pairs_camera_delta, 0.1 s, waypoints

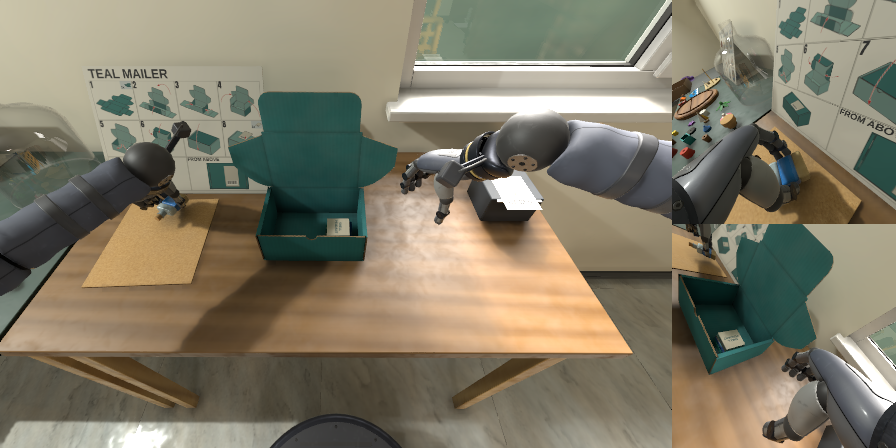R 166 -42 543, -2 63 77, -49 -68 54, 76, tips 15 1 124, 21 92 126, 4 92 125, -13 92 122, -28 94 108. L -393 -56 675, 6 43 90, 95 27 -19, 37, tips 15 -21 124, 24 -72 125, 6 -73 125, -9 -40 59, -21 -40 53. Base. Head 0 49. Camera 1299, 0 -66 -75

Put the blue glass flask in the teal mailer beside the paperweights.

R: position x=+0 y=+0 z=+0 grip=-1 thumb thumb_x=+0 thumb_y=+0 thumb_z=+0 index index_x=+0 index_y=+0 index_z=+0 middle middle_x=+0 middle_y=-1 middle_z=+0 ring ring_x=+0 ring_y=+0 ring_z=+0 little little_x=+0 little_y=+0 little_z=+0 | L: position x=+0 y=-15 z=-18 rotation rx=-0.1 ry=+0.0 rz=+0.0 grip=-15 thumb thumb_x=+1 thumb_y=-19 thumb_z=-5 index index_x=-1 index_y=+10 index_z=-2 middle middle_x=-1 middle_y=+9 middle_z=-3 ring ring_x=+0 ring_y=+0 ring_z=-1 little little_x=+0 little_y=-1 little_z=-2 | head pan=+0.3 tilt=+0.1
